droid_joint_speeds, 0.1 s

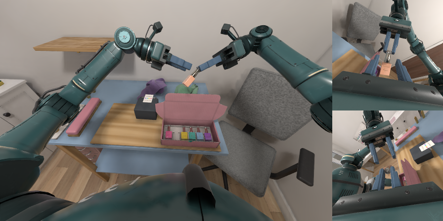R joints 86 20 -67 51 142 -95 -41, 524 -26 334, -43 82 -37, 82 18 -55, 17. L joints 66 35 -44 95 109 -64 -4, 512 31 339, 11 -93 -36, -83 -28 48, 46. Torso joints 382. Base. Camera 109 17 512, 70 15 -70, 20 -98 0

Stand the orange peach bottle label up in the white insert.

[0.00, 0.00, 0.00, 0.00, 0.00, 0.00, 0.00, 0.92, -0.03, -0.06, -0.07, 0.07, -0.15, 0.13, 0.07, 0.58, 0.000, 0.000, 0.000, 0.00]
